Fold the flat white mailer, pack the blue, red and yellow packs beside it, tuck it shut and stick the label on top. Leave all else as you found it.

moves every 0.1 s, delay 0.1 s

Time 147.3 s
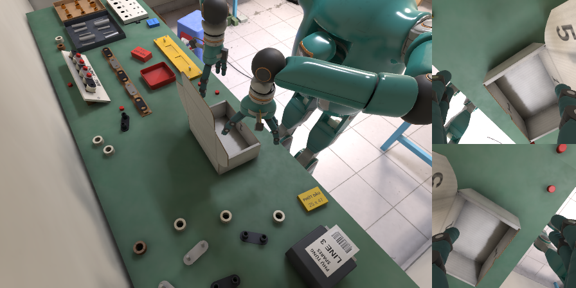C555 R493645418496600497545504589125t500429647i512571647m488571647e492590495 L521644362496600498401496513126t500575646i512426647m488426647e593586337

hold
hold
R502502505500502500500t500509500i500491500m500491500 L506500499500499500500t500491500i500508500m500508500
R504505512500506499500t500512500i500488500m500487500 L513500499500498500500t500488500i500512500m500512500
R507510521501511499500t500511499i500489499m500490499 L524499498500496500500t500489499i500511499m500510499
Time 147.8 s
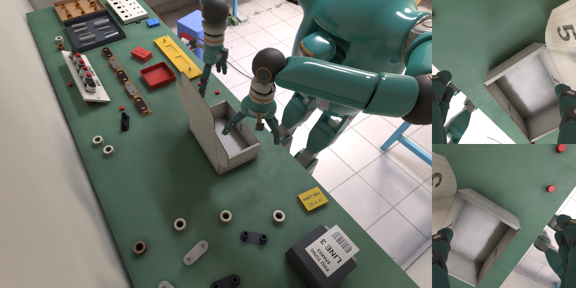C555 R493646419496600497547504588122t500430646i512568647m488569648e492590497 L523644361496600498401496512122t500570646i512431647m488431648e595586336

R510514530501515498500t500508499i500490499m500491499 L534499497500494500500t500499500i500501500m500501500e529492485
R512517537501518498500t500507500i500489500m500490500 L542499496501493500500t500488502i500508502m500508502
R512518540501520498500t500506500i500488500m500489500 L545499496501493500500t500500499i500501500m500501500
R511517538501519498500t500506500i500494500m500489500 L543499496500493500500t500499499m500502499
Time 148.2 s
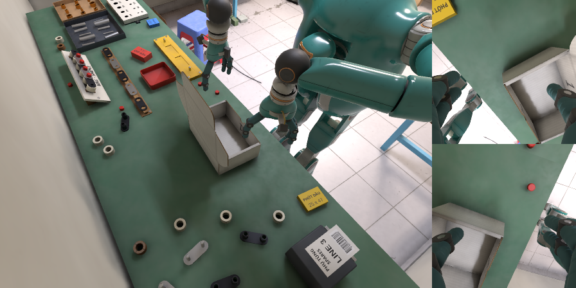C555 R497652433498600499567502574097t500441646i512555646m488556647e492592511 L538644360495600498400495503103t500560647i512439648m488439648e610583329

R511516534501517498500t500507500i500495500m500496500e506499532 L539500496500493499500t500496500i500504500m500504500
R508512525500513499500t500507500i500497500m500496500 L528500497500495499500t500480501i500515501m500514501
R504507515500508499500t500499500i500496500 L517499498t500502499i500499499m500498499
R501504507t500510501i500487500m500488500 L508501500501499499500i500494499
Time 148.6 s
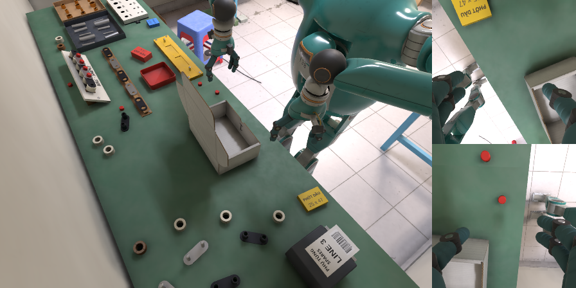C555 R501658446499600500582501557082t500449646i512548646m488549647e495592521 L553644359495600497400495494086t500550647i512448648m488447648e622581326

R500501502t500503500i500499500m500499500
Rt500507500i500496500m500496500 Lt500505499
Rt500499499i500505500m500504500 Lt500501500m500499500
Ri500504500
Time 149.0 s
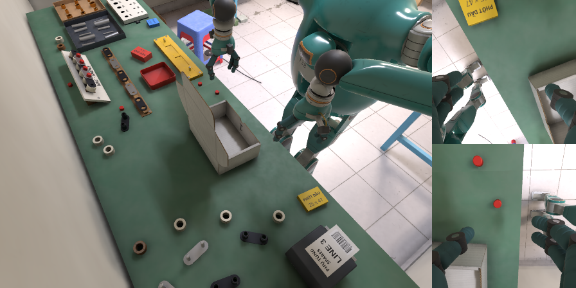C555 R502658447500600500583500556072t500454646i512543647m488544647e495592522 L554644359496600498400496494106t500562645i512439647m488439646e622581326

R500500500500501500500
hold
L500499500
hold
